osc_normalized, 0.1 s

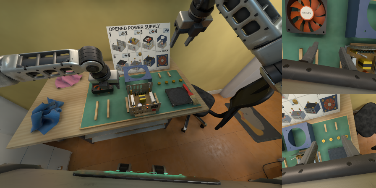R 572 -152 267, 39 10 -92, 24 -97 0, 63. L 439 168 105, 35 2 -94, 8 -100 1, 56. Base. Head 3 51. Camera 116 3 458, 62 3 -78, 5 -100 0

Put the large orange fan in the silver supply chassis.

[0.000, 0.000, 0.000, 0.000, 0.000, 0.000, -0.15, 0.093, 0.107, -0.019, -0.002, -0.022, -0.038, -0.01, 0.000, 0.000, 0.000, 0.000, 0.000]
